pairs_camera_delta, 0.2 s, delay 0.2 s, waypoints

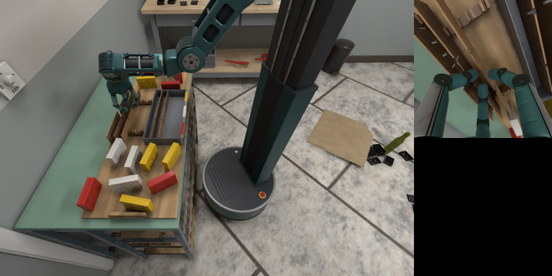R -346 -142 837, 2 62 79, 50 68 -54, 21, tips 0 -18 152, 16 9 153, -17 10 152. Base. Camera 1505, -1 -62 -78

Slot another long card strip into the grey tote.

position x=-1 y=+4 z=+4 rotation rx=+0.0 ry=-0.2 rz=-0.1 grip=-2 thumb thumb_x=+0 thumb_y=+2 thumb_z=+0 index index_x=-3 index_y=-1 index_z=+0 middle middle_x=+2 middle_y=-1 middle_z=+0 | base forward=+0 left=+0 turn_left=+0.0
